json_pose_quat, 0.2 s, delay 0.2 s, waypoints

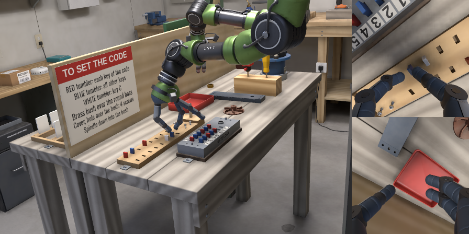R 466 -380 150, 0 0 -100, -29 96 0, 45, tips 0 -31 145, 12 30 146, -12 30 146. L 497 28 52, -9 3 -100, 88 47 -6, 53, tips 0 11 145, 12 -103 128, -12 -15 147. Base. Camera 197 1098 490, 24 -91 -34, -97 -22 -10
{"right": {"position": [0.466, -0.380, 0.150], "rotation": [0.000, -0.146, 0.989, 0.000], "gripper": 0.045, "thumb": [0.000, -0.031, 0.145], "index": [0.012, 0.030, 0.146], "middle": [-0.012, 0.030, 0.146]}, "left": {"position": [0.497, 0.028, 0.052], "rotation": [0.046, -0.514, -0.856, 0.008], "gripper": 0.053, "thumb": [0.000, 0.011, 0.145], "index": [0.012, -0.103, 0.128], "middle": [-0.012, -0.015, 0.147]}, "base": [0.000, 0.000, 0.000]}

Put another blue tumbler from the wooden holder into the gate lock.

{"right": {"position": [0.465, -0.380, 0.151], "rotation": [0.004, -0.147, 0.989, 0.000], "thumb": [0.000, -0.032, 0.145], "index": [0.012, 0.031, 0.146], "middle": [-0.012, 0.031, 0.146]}, "left": {"position": [0.499, 0.028, 0.036], "rotation": [0.042, -0.515, -0.856, 0.008], "gripper": 0.054, "thumb": [0.000, 0.011, 0.146], "middle": [-0.012, -0.015, 0.146]}}
